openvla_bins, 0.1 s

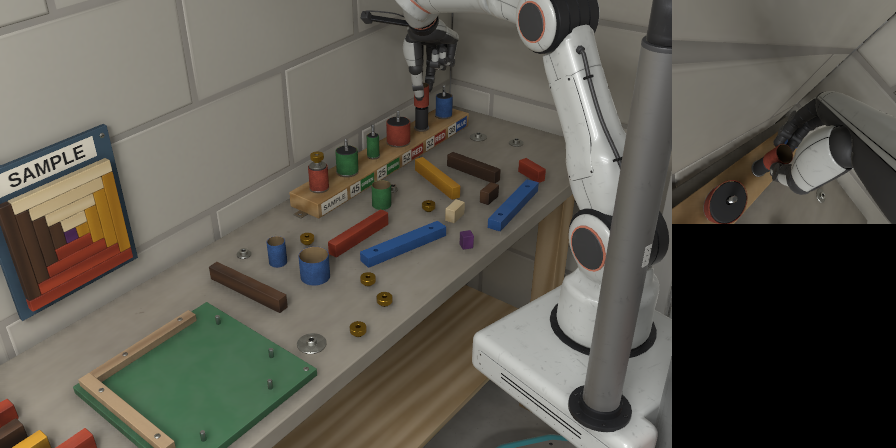R 198 -318 1763, 6 83 55, 30 -54 79, 26, tips 20 44 176, 33 91 178, 8 92 177, -14 61 79, -31 59 72. Base. Camera 832, -5 -84 -54

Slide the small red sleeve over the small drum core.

128 128 128 128 128 128 20 128 128 128 128 128 128 128 128 128 128 128 128 128 128 128 128 128 128
